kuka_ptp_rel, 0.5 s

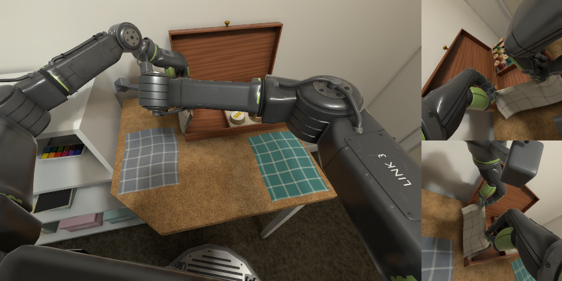R joints 90 -12 -93 77 -140 93 -83, 522 159 130, 24 -3 -97, 96 -13 24, 0, tips 16 43 122, 22 51 126, 3 47 125, -13 47 121, -27 49 109. L joints 81 42 -73 71 98 -55 -37, 635 202 128, 19 -4 -98, -53 84 -14, 0, tips 19 -44 122, 20 -57 126, 6 -48 126, -13 -47 122, -28 -49 110. Torso joints 332. Base. Head 9 52. Camera 98 14 514, 61 9 -79, 15 -99 0

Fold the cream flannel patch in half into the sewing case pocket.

R: PTP_REL {A1 -0.65, A2 4.97, A3 -1.64, A4 3.90, A5 -0.71, A6 -1.16, A7 0.54}
L: PTP_REL {A1 -0.87, A2 -4.51, A3 -0.76, A4 -2.22, A5 -2.56, A6 2.11, A7 2.10}
